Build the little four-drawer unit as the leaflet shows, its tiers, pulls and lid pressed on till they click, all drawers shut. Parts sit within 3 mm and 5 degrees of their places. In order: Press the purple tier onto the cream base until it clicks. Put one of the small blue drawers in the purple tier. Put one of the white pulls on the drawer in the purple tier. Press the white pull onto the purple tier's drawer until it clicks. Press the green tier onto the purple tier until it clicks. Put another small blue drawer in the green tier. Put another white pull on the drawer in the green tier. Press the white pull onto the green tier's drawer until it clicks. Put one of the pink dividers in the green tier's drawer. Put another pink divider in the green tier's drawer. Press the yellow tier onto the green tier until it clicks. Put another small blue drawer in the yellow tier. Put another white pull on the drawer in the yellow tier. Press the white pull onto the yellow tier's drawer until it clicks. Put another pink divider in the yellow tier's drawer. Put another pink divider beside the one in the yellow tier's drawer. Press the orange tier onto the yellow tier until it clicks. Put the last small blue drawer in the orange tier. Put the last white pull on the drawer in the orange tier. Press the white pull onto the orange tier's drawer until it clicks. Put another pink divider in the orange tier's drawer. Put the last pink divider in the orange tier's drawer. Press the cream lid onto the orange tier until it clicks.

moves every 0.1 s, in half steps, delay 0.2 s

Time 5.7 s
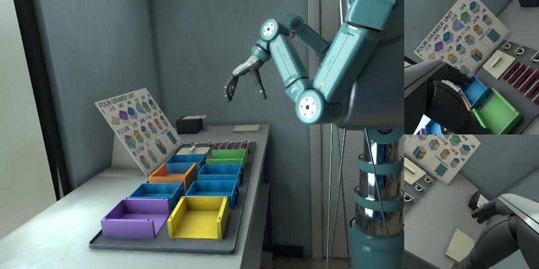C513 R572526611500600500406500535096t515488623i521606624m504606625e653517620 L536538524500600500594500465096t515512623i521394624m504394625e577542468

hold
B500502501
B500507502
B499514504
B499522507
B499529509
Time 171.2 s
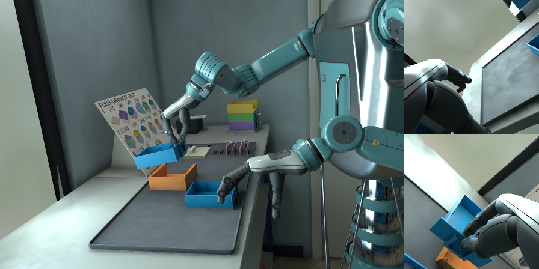C513 R482557474498600500403498522000t514541624i521552626m501553625e536526534 L520576404458591500591542499096t515512623i521394624m504394625e629559378

R532488605505504503500e535496592
R532494605505504503500e544496589
R532496605504506501500e552490589
R532498599504504501500
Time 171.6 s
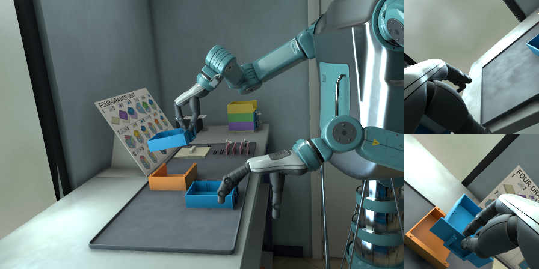C513 R488553496496600503403495524000t514541624i521552626m501553625e542526554 L520576404458591500591542499096t515512623i521394624m504394625e629559378

R519498562
R507500522
hold
hold
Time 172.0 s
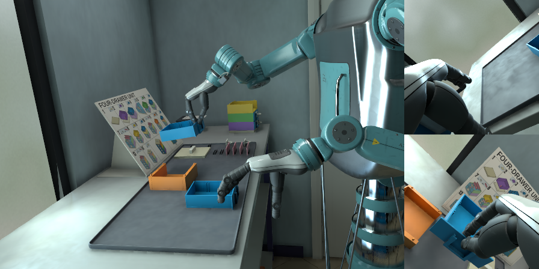C513 R494553515494600506404493527000t514541624i521552626m501553625e552524570 L520576404458591500591542499096t515512623i521394624m504394625e629559378

hold
Re503524488
R498500498i497471483m504486492e509548475
Re514560466
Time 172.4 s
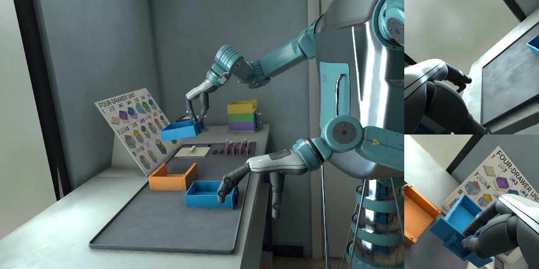C513 R494553516494600506404493527000t514541624i521552626m501553625e552524570 L520576404458591500591542499096t515512623i521394624m504394625e629559378

Re516558463
Re517558459
Re516554454
R500500500e512538466
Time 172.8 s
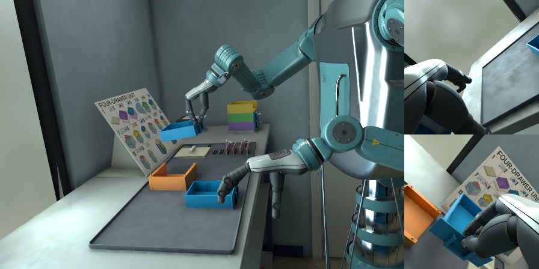C513 R494553515495600506404493527000t514541624i521552626m503553625e555535564 L520576404458591500591542499096t515512623i521394624m504394625e629559378

Re505516485
hold
hold
R515500544502502502500
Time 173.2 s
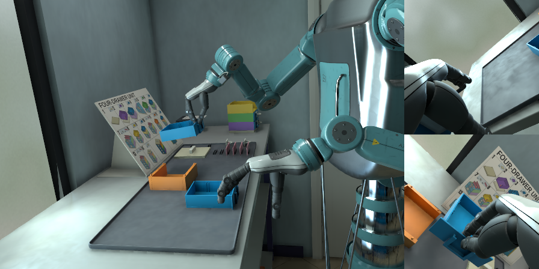C513 R494553515495600506404493527000t514541624i521552626m503553625e557543558 L520576404458591500591542499096t515512623i521394624m504394625e629559378

R528502588503504503500
R536502606503504503500
R537502604503504503500
R537502602
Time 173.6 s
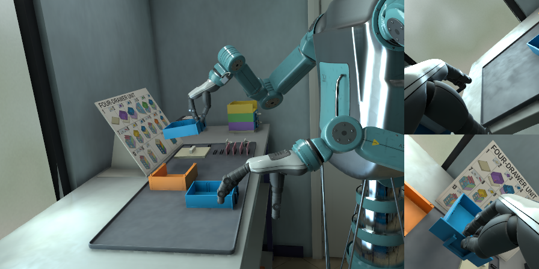C513 R497553524494600507404492528000t514541624i521552626m503553625e563542565 L520576404458591500591542499096t515512623i521394624m504394625e629559378

R539500603503504503500
R543498602503504503500
R548498599503504503500e602428569
R548496590503504503500e601438551
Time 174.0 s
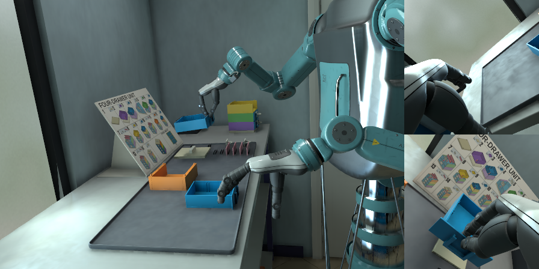C513 R505553547492599509405489530000t514541624i521552626m503553625e581537581 L520576404458591500591542499096t515512623i521394624m504394625e629559378

R547494586503504503500e595480517
R551494587503504503500e598512493
R558492592504504501500e599526479
R564488592504504501500e595528470
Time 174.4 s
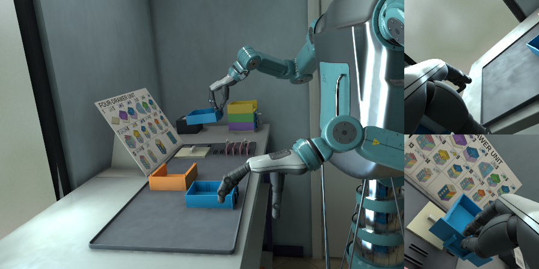C513 R514552566490599511406487532000t514541624i521552626m503553625e602526591 L520576404458591500591542499096t515512623i521394624m504394625e629559378

R569486589506504501500
R574484584505506503500
R577482578
R581478571504504501500
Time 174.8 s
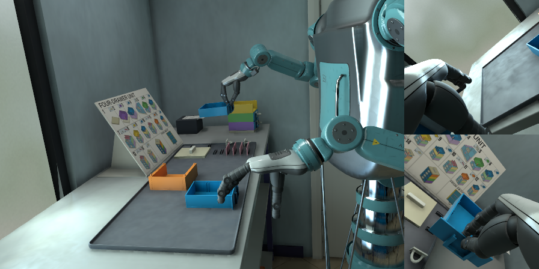C513 R528550585489598514407485534000t514541624i521552626m503553625e623532585 L520576404458591500591542499096t515512623i521394624m504394625e629559378

R580476565504504501500
R570480552504504501500t509537479m502485491
R555484539
R532490521502502500500
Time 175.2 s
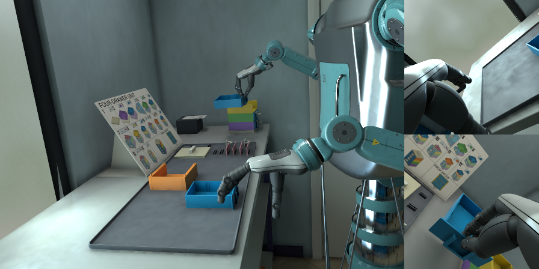C513 R545546601487598516408482536000t514541624i521552626m503553625e637535577 L520576404458591500591542499096t515512623i521394624m504394625e629559378

R513496507
hold
hold
hold
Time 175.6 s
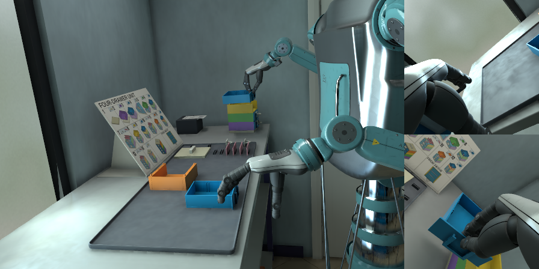C513 R552543606487598518409481537000t515541624i522552626m506553625e642535573 L520576404458591500591542499096t515512623i521394624m504394625e629559378

hold
hold
R498498500
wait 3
B498498500
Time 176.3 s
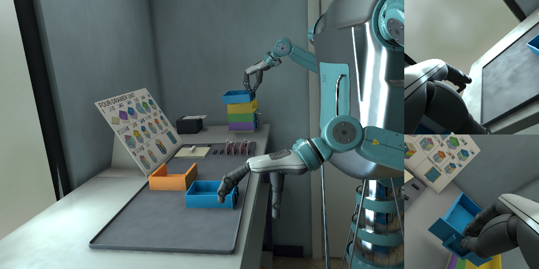C513 R552543606487598518409481537000t515541624i522552626m506553625e641535573 L520576404458591500591542499096t515512623i521394624m504394625e629559378

B492491500
Rt509536478i497470482 B483480500
B474470499
B467462498
B463458499
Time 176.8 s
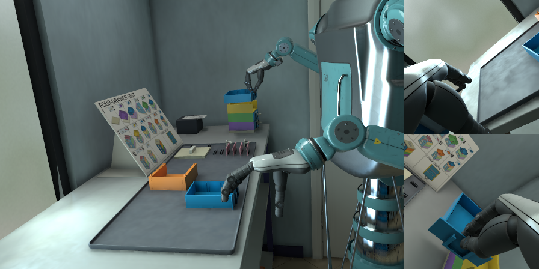C513 R555543610487598518409481537000t515541624i521552626m506553625e645535577 L523576407458591500591542499096t515512623i521394624m504394625e632559382

B463459499
B467463499
B474470499
B482479499
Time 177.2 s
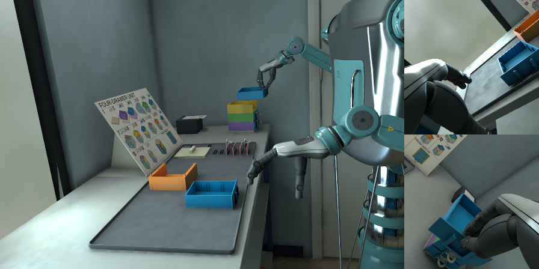C513 R572543628487598518409481537000t515541623i521552626m506553625e661535595 L539576426458591500591542499096t515512623i521394624m504394625e648559399

B492491500
hold
Rt510536479
hold
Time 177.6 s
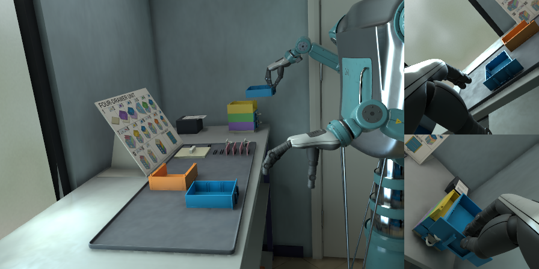C513 R582544638487598517409481538000t515541623i521552626m506553625e670535604 L548576436458591500591542498096t515512623i521394624m504394625e656559409

hold
hold
hold
R502510498
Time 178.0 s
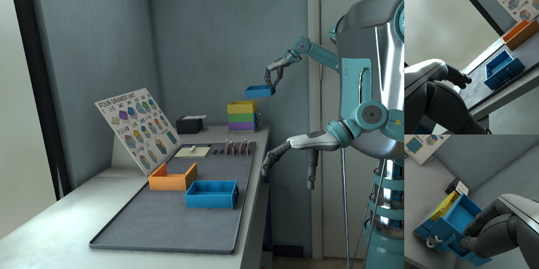C513 R581543637487598518409481538000t516541624i521552626m506553625e670535604 L547576435458591500591542498096t515512623i521394624m504394625e656559409

R504522499
R505526497
R504522499500500502500
R502514498
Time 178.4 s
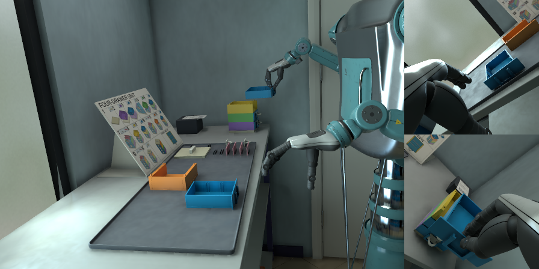C513 R581546637487598518409481538000t516541624i521552626m506553625e671536602 L547576435458591500591542498096t515512623i521394624m504394625e656559409

hold
R500500500
hold
R502500502
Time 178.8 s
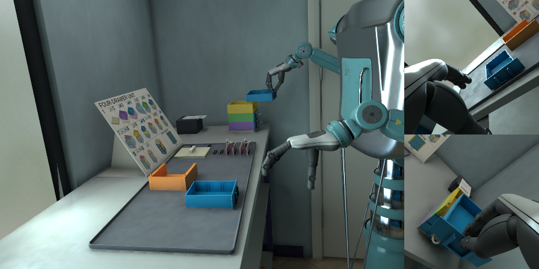C513 R582549637487598517409481538000t516541624i521552626m506553625e672538600 L547576435458591500591542498096t515512623i521394624m504394625e656559409

R503506507502494500500
R506512511502488498500
R506514510
R502514502
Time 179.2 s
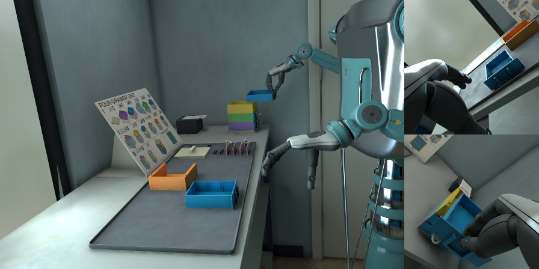C513 R582550638486597518408481535000t516541624i521552626m506553625e672537600 L547576435458591500591542498096t515512623i521394624m504394625e656559409

R497514495
R496510491500500502500
R499510496495500505500
R502514502489500506500
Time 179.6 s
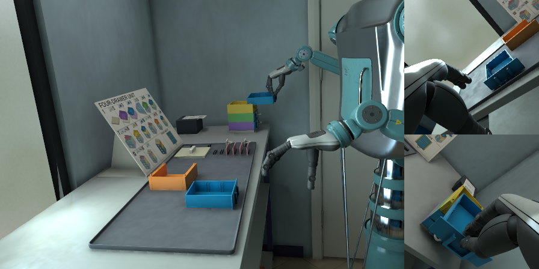C513 R582553638486597518407481533000t516541624i521552626m506553625e673538599 L547576435458591500591542498096t515512623i521394624m504394625e656559409

R500518508487500505500
R496520509487500503500
R483520511491500502500
R473518512
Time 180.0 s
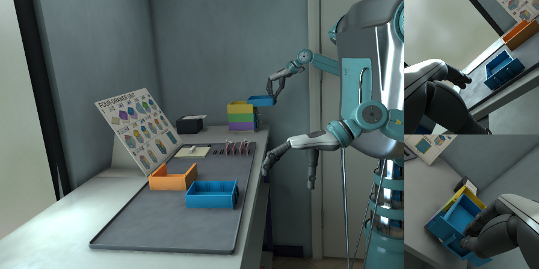C513 R582556638483598510408480534000t516541624i521552626m506553625e673539597 L547576435458591500591542498096t515512623i521394624m504394625e656559409

R466518513
R466516513
R462512514
R458508515502500502500
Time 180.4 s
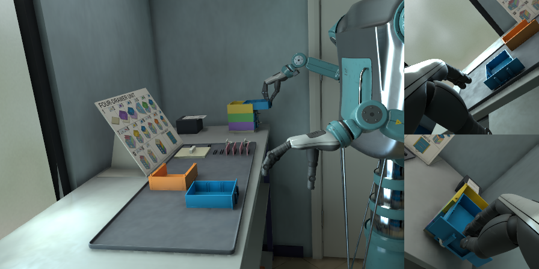C513 R576560641482598507408481534000t516541624i521552626m506553625e669540600 L547576435458591500591542498096t515512623i521394624m504394625e656559409

R456506515
R458506515502500502500
R466504513
R476502509
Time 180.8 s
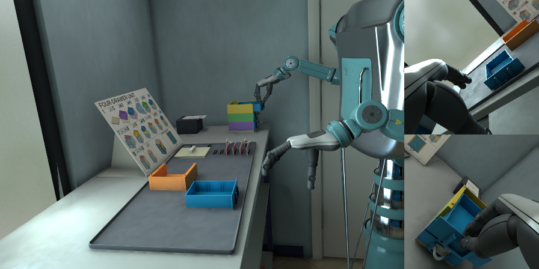C513 R567562644481598508408480534000t516541624i521552626m506553625e662540605 L547576435458591500591542498096t515512623i521394624m504394625e656559409

R482500506
R487502505
R489502504
R491502504
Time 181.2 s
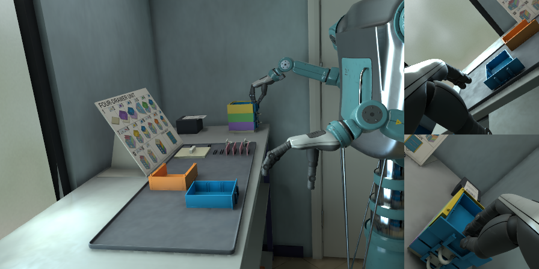C513 R562563646481598508408479534000t516541624i521552626m506553625e658540608 L547576435458591500591542498096t515512623i521394624m504394625e656559409

R493502503t510536480m499484491
hold
hold
hold
Rt508529486i498478488m499488493
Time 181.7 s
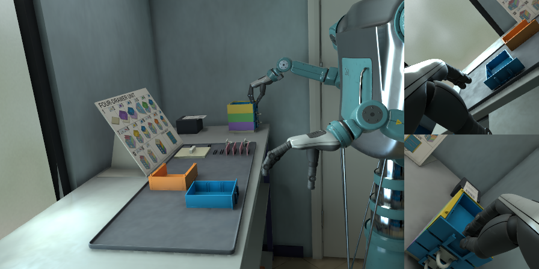C513 R561562647481598508408479534000t516541624i521551625m506552625e656540609 L548576435458591500591542498096t515512623i521394624m504394625e656559409

Rt503510497i499492497m499496498
Rt500499500i500501500m500501500
Rt500499500i500502500m500502500
Rt500499500i500502500m501502500
Rt500499500i500502500m501502500
Rt500495500i500507500m500505500
Rt500493500i500508500m499507500
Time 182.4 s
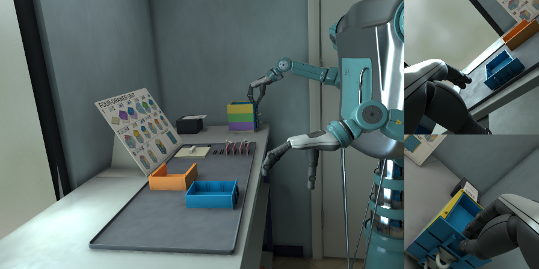C513 R561563647481598508408479534002t515537625i521554626m506554625e656540609 L548576435458591500591542498096t515512623i521394624m504394625e656559409

Rt500492499m498506500
Rt500497500
hold
Rm499501500
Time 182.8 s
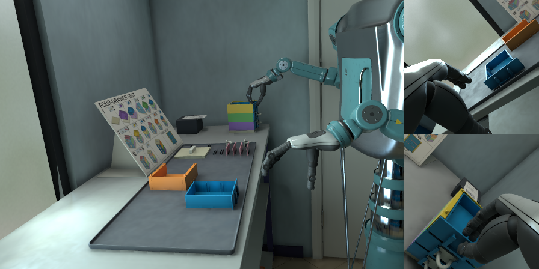C513 R560563647481598508408479534014t515531624i521561625m506561625e656540609 L547576435458591500591542498096t515512623i521394624m504394625e656559409

R500496500t500501500
R498478498
R498458491t500504500i500497500m500497500
R493452468498498498500t500505499i500497499m500499500
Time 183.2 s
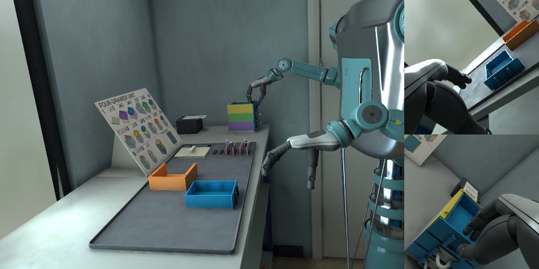C513 R561562647481598508408479534016t515531624i521562626m504562625e656540609 L547576435458591500591542498096t515512623i521394624m504394625e656559409

R486458442499496496500t501515495i500490496m500495498
R472474420499496496500t500502500i500498500m500499500
R459494407497496495500t501509497i500494498m500496499
R449516407495494493500t502514494i499491497m500495498
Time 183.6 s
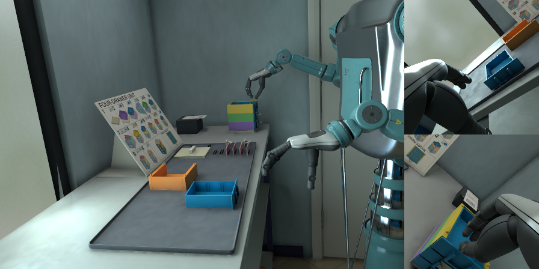C513 R558553638482598507407481533003t516540622i521556623m504559624e655537611 L548576435458591500591542498096t515512623i521394624m504394625e656559409

R444532412496494491500t500498500i500501500m500500501
R440542417496492491500t499492503i500505502
R439546421498492491500
R441550424497494493500
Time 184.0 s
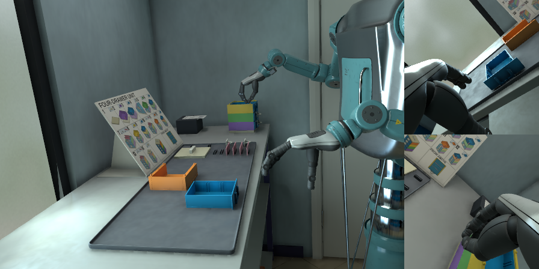C513 R547557618488599505405487530000t515543621i521555624m504557624e646536615 L547576435458591500591542498096t515512623i521394624m504394625e656559409

R441550424495494493500
R439552423495492493500
R439552423495492493500
R441550422497494493500
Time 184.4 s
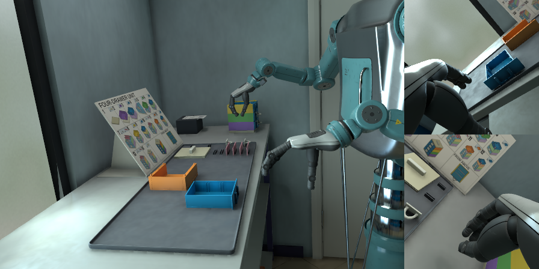C513 R535568602494600502403494525008t515535624i521558625m504559626e632537616 L548576435458591500591542498096t515512623i521394624m504394625e656559409

R445548424497496495500
R455540435498496498500
R469530452498496498500
R485516474
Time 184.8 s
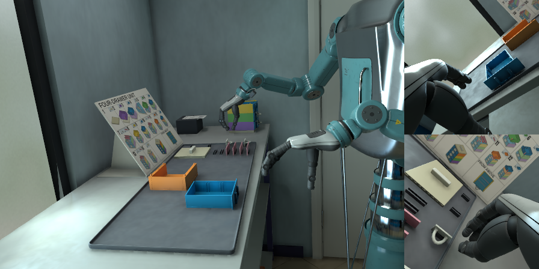C513 R523578586499600500402499522008t515535624i521558625m504559626e616545607 L547576435458591500591542498096t515512623i521394624m504394625e656559409

hold
hold
R500500500
R498502500
R496514499
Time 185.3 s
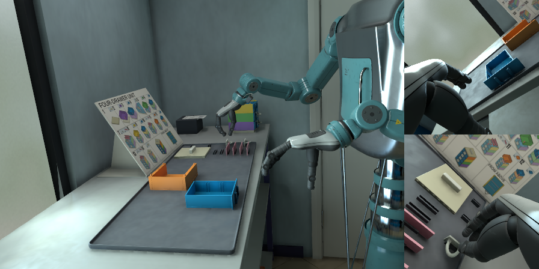C513 R520581581500600500402500520008t515535624i521558625m504559626e611548602 L547576435458591500591542498096t515512623i521394624m504394625e656559409

R494526499
R496530499
R498526500
R500518500
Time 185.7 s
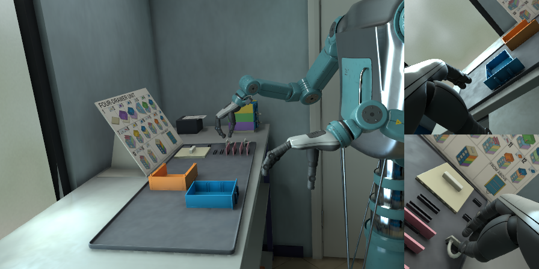C513 R520584581500600500402500520008t515535624i521558625m504559626e611549601 L547576435458591500591542498096t515512623i521394624m504394625e656559409

R500512500
R500506500
hold
hold
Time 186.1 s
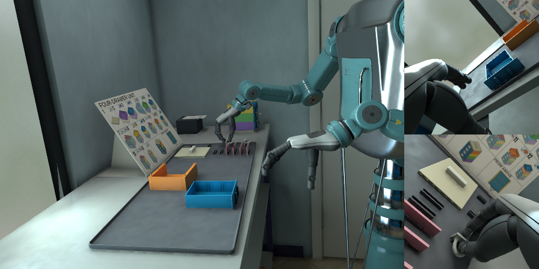C513 R519588581500600500402500520008t515535624i521558625m504559626e611550600 L547576435458591500591542498096t515512623i521394624m504394625e656559409

Rt500505500i500496500m500494500
hold
Rt500505500i500495500
Rt500505500i500495500
R500494500t501503499i500498499m500498499
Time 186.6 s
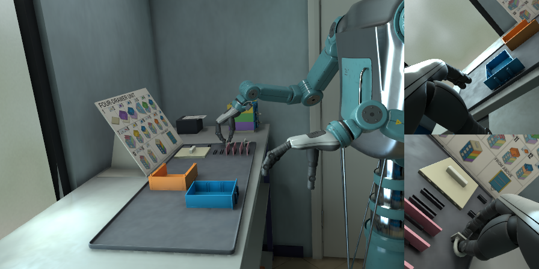C513 R519589581500600500402500520002t515538624i521556625m504555626e612550600 L547576435458591500591542498096t515512623i521394624m504394625e656559409

R500484500t501510496i500495497m500495497
R500472500t502517493i499491495m500493496
R500464500t502518492i499489495
R500462500t502517493
